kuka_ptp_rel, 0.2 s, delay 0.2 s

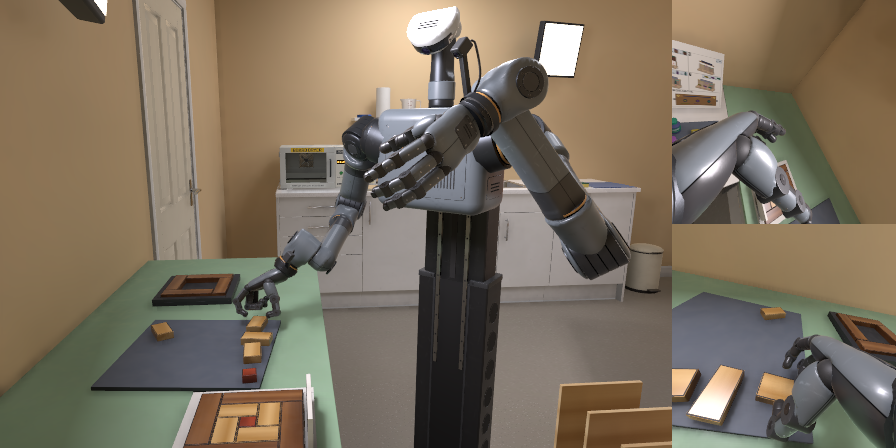R joints -34 34 -21 123 -23 -64 113, 374 -332 36, 33 19 -92, 39 -92 -4, 29, tips 17 15 108, 27 77 109, 6 44 75, -13 40 67. L joints 28 40 3 127 56 -86 99, 585 180 469, 25 -87 -43, -84 -42 35, 96, tips 17 13 122, 29 -106 123, 6 -107 125, -18 -107 121. Torso joints 799. Base. Camera 1163 553 524, -77 -61 -20, -62 78 0

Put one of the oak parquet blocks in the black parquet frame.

R: PTP_REL {A1 0.03, A2 -0.13, A3 -0.03, A4 -0.62, A5 -0.20, A6 0.51, A7 0.20}
R: GRIP(29.0)
